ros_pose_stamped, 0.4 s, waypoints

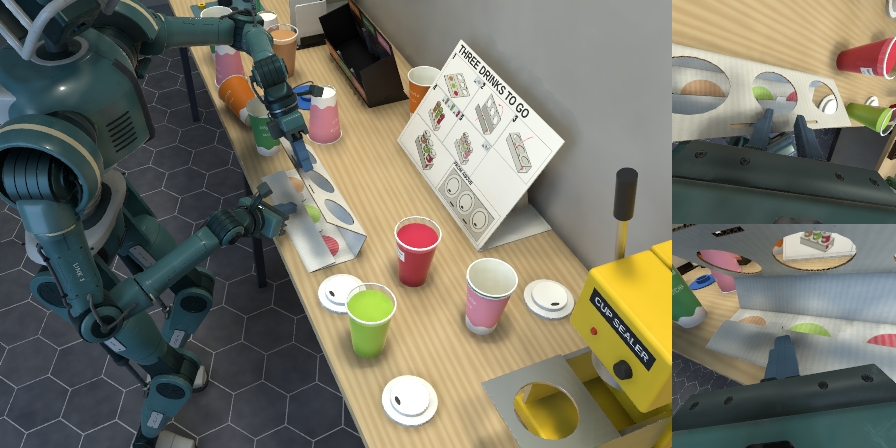R 411 69 871, 55 73 -41, 80 -60 1, 0. L 449 75 1000, 34 -31 -89, 33 -84 42, 30. Base. Camera 578 -1022 1927, -4 70 -71, 100 5 0
right_pose: {position: {x: 0.4113, y: 0.0687, z: 0.8710}, orientation: {x: -0.748, y: -0.379, z: -0.489, w: 0.239}}
right_gripper: {position: 0.0000}
left_pose: {position: {x: 0.4488, y: 0.0754, z: 1.0001}, orientation: {x: 0.950, y: 0.204, z: 0.137, w: 0.193}}
left_gripper: {position: 0.0303}
base: {forward: 0.0000, left: 0.0000, turn_left: 0.000}

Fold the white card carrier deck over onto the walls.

right_pose: {position: {x: 0.4105, y: 0.0674, z: 0.8535}, orientation: {x: -0.759, y: -0.384, z: -0.471, w: 0.233}}
right_gripper: {position: 0.0001}
left_pose: {position: {x: 0.4209, y: 0.0607, z: 0.9751}, orientation: {x: 0.950, y: 0.198, z: 0.150, w: 0.190}}
